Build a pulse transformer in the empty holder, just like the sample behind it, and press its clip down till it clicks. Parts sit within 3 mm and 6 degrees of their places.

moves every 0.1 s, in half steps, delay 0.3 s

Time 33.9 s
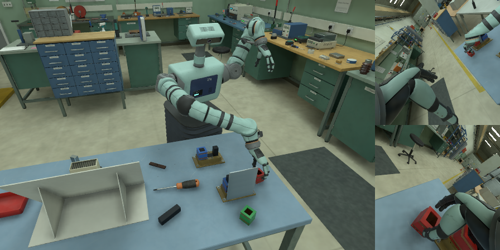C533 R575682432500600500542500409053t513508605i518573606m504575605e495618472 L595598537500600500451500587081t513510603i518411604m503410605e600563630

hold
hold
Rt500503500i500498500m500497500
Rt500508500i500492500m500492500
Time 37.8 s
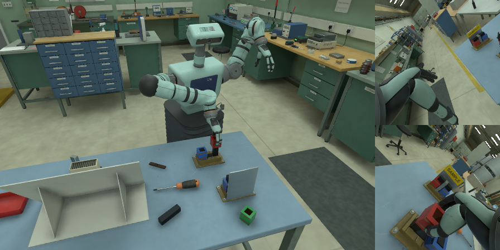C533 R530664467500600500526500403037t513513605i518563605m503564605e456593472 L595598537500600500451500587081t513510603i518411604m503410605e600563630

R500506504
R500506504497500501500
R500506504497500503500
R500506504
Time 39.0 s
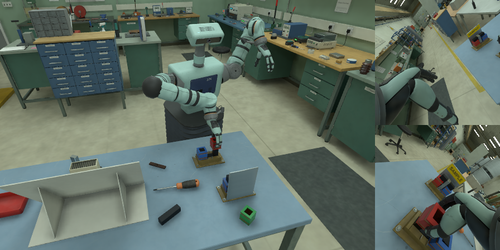C533 R530668468498600497526498403038t512512604i518562604m503563605e459594471 L594598537500600500452500587081t513510603i518411604m503410605e600563630

R498506506
R498506506
R498508504
R499510502t502518496i500486497m501491498
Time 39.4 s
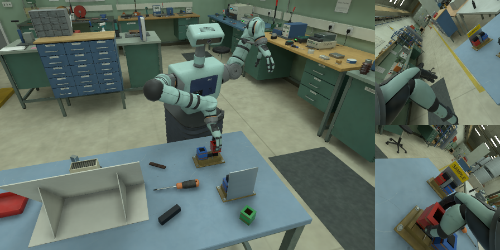C533 R530672468498600498526499403037t513514604i517564605m503565605e460597470 L594598536500600500451500587081t513510603i518411604m503410605e600563630

R498508504
R498506504
R498508504
R498508504
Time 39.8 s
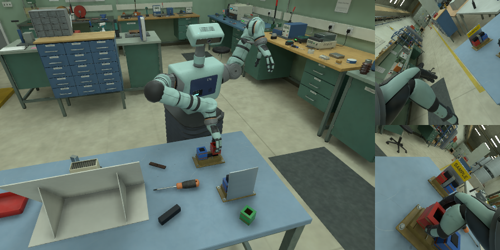C533 R530674468498600498526499403037t513515604i517565605m503565605e461598469 L594598537500600500452500587081t513510603i518411604m503410605e600563630

R498508504
hold
hold
hold
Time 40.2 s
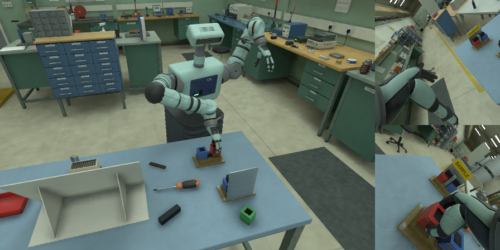C533 R530677468498600498526499403037t513515604i517565605m504565605e462599469 L594598537500600500452500587081t513510603i518411604m503410605e600563630

R498500504502500501500
R498504504506500501500
R499504502506500501500
R499504502506500502500
R498502504504500502500
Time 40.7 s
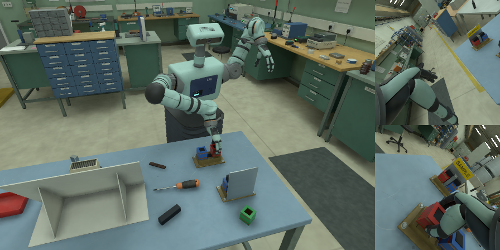C533 R530678468498600498526499403037t513515604i517565605m504565605e462600469 L594598537500600500451500587081t513510603i518411604m503410605e600563630

R498502504
hold
hold
Rt501513498i500489499m500493499
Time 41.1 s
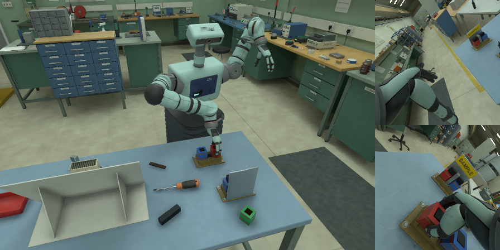C533 R530679468497600503526504403037t513515604i517565605m504565605e461601469 L594598537500600500452500587081t513510603i518411604m503410605e600563630

Rt500505500i500496500m500498500
R498500504t500499500i500501500m500501500
R498498504t500499500
Rt500498500i500501500m500501500
R498496504t500497500i500501500m500502500
Rt500494500i500505500m500505500
R499492502t500492500i500508500m500508499
R499474502m500505499
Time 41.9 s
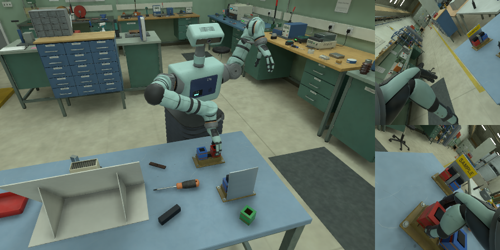C533 R530679468497600503526504403041t513513604i518568605m503568606e461601469 L594598537500600500451500587081t513510603i518411604m503410605e600563630

R496454498i500502500
R491434485499498502500
R483426469498494506500
R468450443496488509500
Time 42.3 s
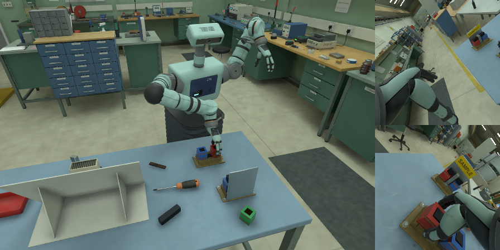C533 R530676468497600503526504404056t513506604i518575605m503575605e461600469 L594598537500600500451500587081t513510603i518411604m503410605e600563630

R459480419493486512500
R455494408492484514500
R455498408492484514500
R457498414492484514500
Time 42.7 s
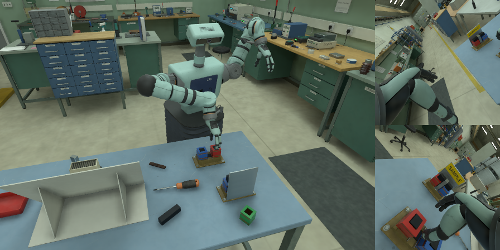C533 R527664463494600502529504404057t513505604i518575605m503575605e452593472 L595598537500600500452500587081t513510603i518411604m503410605e600563630

R459496419493486512500
R467496435494490508500
R477498457495492507500
R489496480
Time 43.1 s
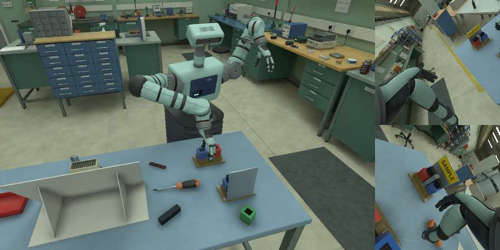C533 R517663442483599496541503409057t513505604i518574605m503575605e443594474 L594598536500600500452500587081t513510603i518411604m503410605e600563630

R497496497
hold
hold
hold
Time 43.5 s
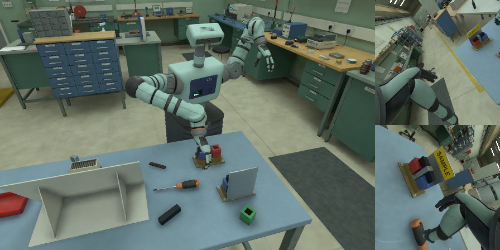C533 R510663430477597491547503412057t513505604i518574605m503575605e441595475 L594598537500600500452500587081t513510603i518411604m503410605e600563630

hold
R501498503
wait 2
B500499500
B498491500
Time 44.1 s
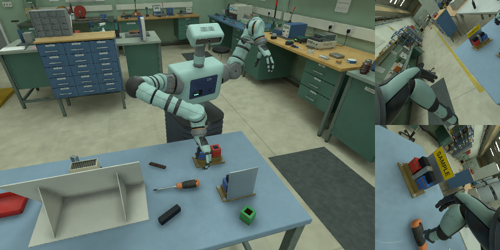C533 R510663429478597491547502412057t513505604i518574605m503575605e441595474 L594598537500600500452500587081t513510603i518411604m503410605e600563630

B496477501
B495468501
B494470501
B496482501
hold
